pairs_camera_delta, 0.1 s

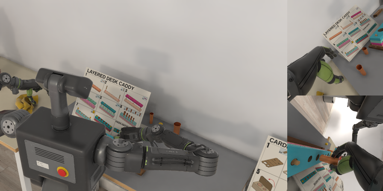R -97 195 1746, -37 -2 93, -92 18 -36, 20, tips 16 29 125, 24 64 126, 6 66 125, -10 43 56, -22 42 51. L -529 11 1919, 27 69 66, -80 55 -25, 70, tips 15 -5 124, 24 -89 125, 6 -90 125, -10 -40 66, -21 -39 59. Base. Camera 1300, 4 -82 -57

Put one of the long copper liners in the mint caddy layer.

R: position x=+2 y=+2 z=+6 rotation rx=-1.1 ry=-1.1 rz=+1.5 grip=-15 thumb thumb_x=+1 thumb_y=+9 thumb_z=-2 index index_x=-1 index_y=-7 index_z=-2 middle middle_x=+0 middle_y=-3 middle_z=-1 ring ring_x=+0 ring_y=+0 ring_z=+0 little little_x=+0 little_y=+0 little_z=+0 | L: position x=+0 y=+0 z=+0 grip=+1 thumb thumb_x=+0 thumb_y=+1 thumb_z=+0 index index_x=+0 index_y=+0 index_z=+0 middle middle_x=+0 middle_y=+0 middle_z=+0 ring ring_x=+0 ring_y=-1 ring_z=+0 little little_x=+0 little_y=+0 little_z=+0 | base forward=+0 left=+0 turn_left=+0.0
